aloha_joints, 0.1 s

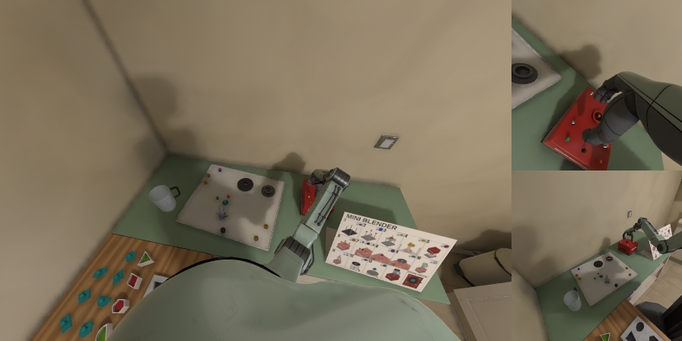R joints 66 29 79 17 -76 -32, 411 -576 191, -3 -1 -100, 82 -57 -2, 74, tips 20 10 149, 30 103 150, 8 104 150, -13 48 80. Torso joints 826. Base. Head -29 49. Camera 98 -37 953, 57 -31 -76, -48 -88 0
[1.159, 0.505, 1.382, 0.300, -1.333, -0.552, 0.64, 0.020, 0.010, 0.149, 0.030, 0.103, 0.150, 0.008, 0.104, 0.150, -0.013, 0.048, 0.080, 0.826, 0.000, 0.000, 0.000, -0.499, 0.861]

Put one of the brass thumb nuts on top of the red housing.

[1.147, 0.433, 1.458, 0.327, -1.354, -0.584, 0.48, 0.020, 0.020, 0.149, 0.030, 0.092, 0.150, 0.008, 0.093, 0.150, -0.013, 0.048, 0.079, 0.826, 0.000, 0.000, 0.000, -0.499, 0.861]
